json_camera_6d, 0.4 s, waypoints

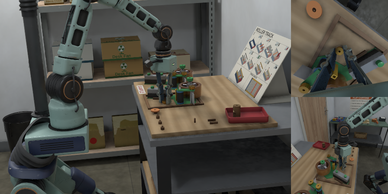R 82 5 1834, 5 95 31, -81 -14 56, 23. Base. Camera 614, -5 -95 -31
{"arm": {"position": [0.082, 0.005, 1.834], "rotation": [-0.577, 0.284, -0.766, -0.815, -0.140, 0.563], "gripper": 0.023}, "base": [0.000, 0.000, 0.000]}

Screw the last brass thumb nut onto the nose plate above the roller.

{"arm": {"position": [0.084, -0.057, 1.813], "rotation": [-0.333, 0.313, -0.889, -0.941, -0.059, 0.332], "gripper": 0.014}, "base": [0.000, 0.000, 0.000]}
